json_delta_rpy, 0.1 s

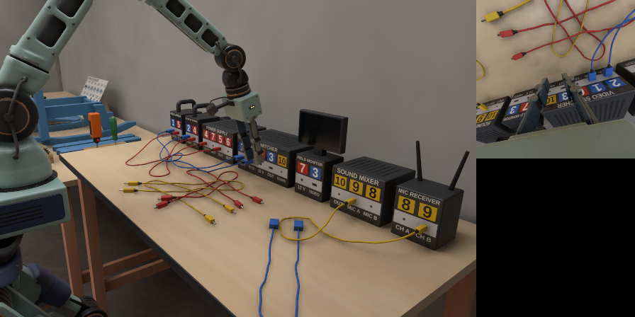R 599 -105 101, 28 -2 -96, 7 100 0, 34. Base. Camera -70 -896 415, 58 75 -30, 79 -61 0

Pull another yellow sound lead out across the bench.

{"arm": {"position": {"x": -2.3, "y": 6.4, "z": 0.1}, "rotation": {"roll": 0.2, "pitch": 1.6, "yaw": -7.7}}}
